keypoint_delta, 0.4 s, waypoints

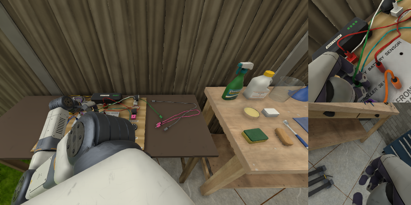R 538 358 -303, 0 100 0, 85 0 52, 6, tips 18 32 106, 18 62 108, 7 44 74, -10 40 66, -22 39 59. L -373 576 494, 11 99 -1, -21 2 -98, 0, tips 16 -44 124, 26 -52 126, 5 -44 121, -10 -43 56, -22 -42 51. Base. Head 58 43. Camera 1448, 0 69 73, 100 0 0

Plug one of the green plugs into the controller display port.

R499499504496500496503500501t500500500i500500500m500500500r500500500l500500500 L500516503501499497500500497t500485494i496509496m500500500r500500500l500500500 B500500500 E499500
